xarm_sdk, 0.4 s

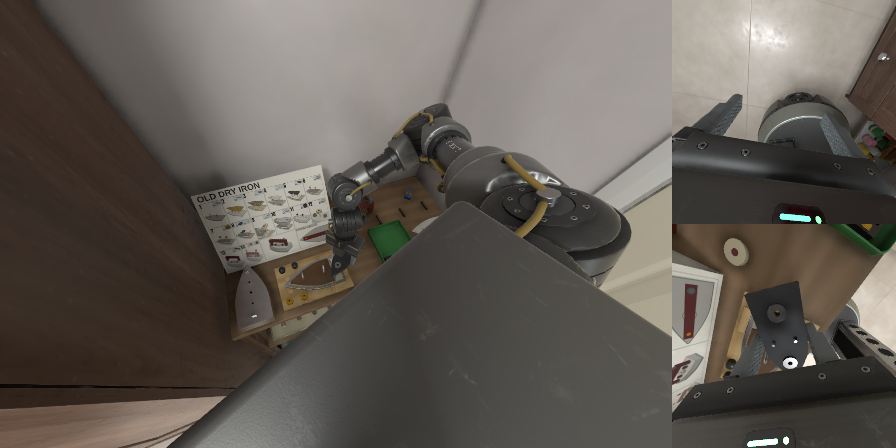R 370 -303 900, 0 0 -100, -95 -33 0, 58. L -57 451 570, 0 0 -100, 93 -36 0, 110. Base. Head -40 55. Camera 106 -47 1609, 44 -37 -82, -64 -77 0
right.set_servo_cartesian([369.7, -303.1, 899.6, -180.0, 0.2, -70.9])
right.set_gripper_position(445)
left.set_servo_cartesian([-56.8, 451.4, 569.8, 179.9, -0.1, 68.6])
left.set_gripper_position(850)
base.move(0.0, 0.0, 0.0)
head.move(-40.0, 55.0)

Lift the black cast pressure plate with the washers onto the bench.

right.set_servo_cartesian([351.3, -350.3, 875.3, -179.9, 0.1, -52.2])
right.set_gripper_position(352)
left.set_servo_cartesian([-56.9, 451.5, 569.5, 179.8, 0.0, 68.6])
